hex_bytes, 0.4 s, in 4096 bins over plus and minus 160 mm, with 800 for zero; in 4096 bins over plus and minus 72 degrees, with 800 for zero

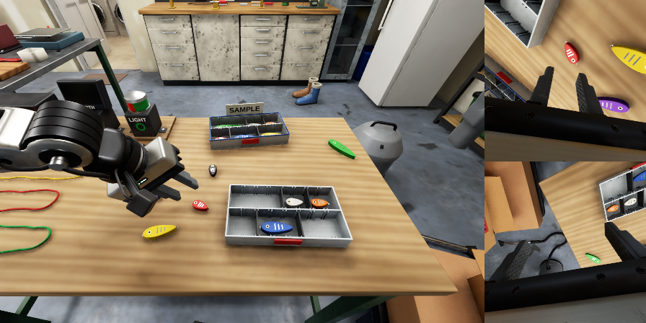R 308 137 168, 0 100 0, -98 0 18, 110. L -118 320 246, 39 87 30, -83 47 -29, 34. Base. Head 6 45. Camera 1224, 0 70 71, 100 0 0

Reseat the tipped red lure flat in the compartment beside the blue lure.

80080080080080080000083977A8705E97BF4DCB0A800800800800800
